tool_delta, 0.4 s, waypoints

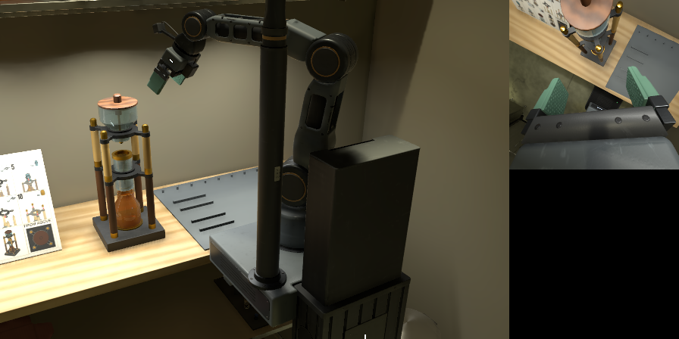R -224 380 1392, -52 82 24, 43 0 90, 94. Base. Camera 880, 1 41 91, 100 -2 0

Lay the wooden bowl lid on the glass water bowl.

done
